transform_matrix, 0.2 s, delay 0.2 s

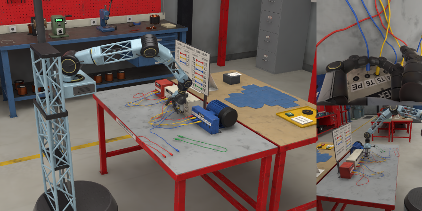R 815 -44 49, -4 34 -94, 1 94 34, 0, tips 0 -14 158, 30 94 176, 0 7 160, -30 94 177. Camera -655 -2411 1222, 45 81 -38, 87 -49 0
matrix: -0.999 0.006 -0.038 0.815 -0.007 0.941 0.337 -0.044 0.038 0.337 -0.941 0.049; gripper: 0.000; thumb: 0.000 -0.014 0.158; index: 0.030 0.094 0.176; middle: 0.000 0.007 0.160; ring: -0.030 0.094 0.177

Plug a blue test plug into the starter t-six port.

matrix: -0.999 0.007 -0.038 0.823 -0.006 0.941 0.337 -0.044 0.038 0.337 -0.941 0.047; thumb: 0.000 -0.010 0.155; middle: 0.000 0.001 0.156
